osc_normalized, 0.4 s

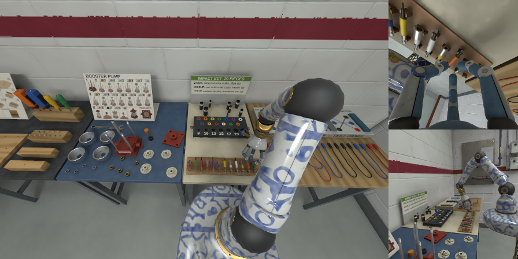R 367 -130 58, -36 8 -93, 6 -99 -12, 22, tips 0 -19 147, 16 9 147, -17 9 146. Base. Camera 16 153 727, 63 2 -78, 3 -100 0

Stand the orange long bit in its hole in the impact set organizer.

[-0.009, 0.000, -0.109, 0.000, 0.015, 0.000, 0.69, 0.000, 0.000, 0.000, 0.000, 0.000, 0.000, 0.000, 0.000, 0.000, 0.000, 0.000, 0.000]
